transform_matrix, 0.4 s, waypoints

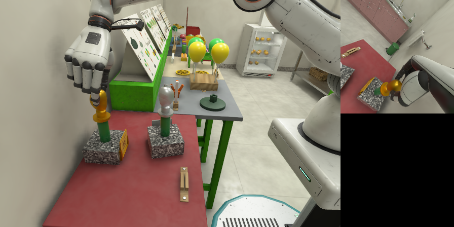R 756 -93 233, 14 -1 -99, 2 100 0, 21, tips 21 35 176, 22 95 178, 9 61 104, -14 57 93, -30 56 84. Base. Camera 553 452 506, -3 -85 -52, -100 1 4
matrix: -0.990 0.024 0.141 0.756 0.023 1.000 -0.007 -0.093 -0.141 -0.003 -0.990 0.233; gripper: 0.021; thumb: 0.021 0.035 0.176; index: 0.022 0.095 0.178; middle: 0.009 0.061 0.104; ring: -0.014 0.057 0.093; little: -0.030 0.056 0.084
base: 0.000 0.000 0.000

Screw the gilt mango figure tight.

matrix: -0.870 0.475 0.134 0.757 0.468 0.880 -0.076 -0.094 -0.154 -0.003 -0.988 0.232; gripper: 0.005; thumb: 0.023 0.055 0.172; index: 0.024 0.076 0.173; middle: 0.009 0.062 0.096; ring: -0.014 0.057 0.086; little: -0.029 0.057 0.078
